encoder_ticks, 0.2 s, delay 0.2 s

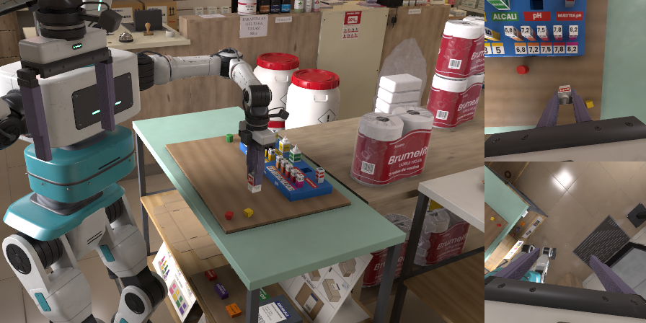R joints -20 142 43 74 -44 110 -158, 410 -332 457, 0 0 -100, 0 -100 0, 128. L joints 85 64 -88 111 -93 88 108, 423 301 87, 1 0 -100, 87 -50 1, 29. Torso joints 341. Base. Camera 986 -836 788, -42 79 -45, 87 49 3
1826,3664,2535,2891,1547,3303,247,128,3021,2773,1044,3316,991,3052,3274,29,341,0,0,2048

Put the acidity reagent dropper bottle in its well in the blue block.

1826,3664,2535,2891,1546,3302,247,128,3064,2814,1086,3170,1030,3127,3054,20,341,0,0,2048
